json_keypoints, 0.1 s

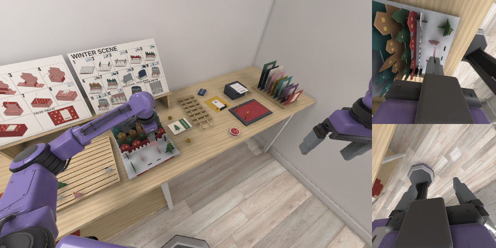R 401 -321 360, 0 0 -100, 0 -100 0, 94. L 518 236 146, -1 0 -100, -76 -65 1, 3. Base. Camera 129 12 702, 67 11 -74, 16 -99 0
{"right": {"points": [400.3, -320.6, 480.2, 400.9, -263.6, 360.1, 400.7, -377.6, 360.2]}, "left": {"points": [519.5, 236.0, 265.6, 509.1, 228.9, 145.7, 526.3, 243.7, 145.5]}, "base": [0.0, 0.0, 0.000]}

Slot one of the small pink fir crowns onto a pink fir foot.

{"right": {"points": [399.7, -320.2, 480.3, 400.2, -263.2, 360.3, 400.0, -377.2, 360.3]}, "left": {"points": [530.1, 224.6, 245.9, 522.5, 218.4, 125.9, 537.7, 231.4, 125.9]}, "base": [0.2, 0.1, 0.000]}
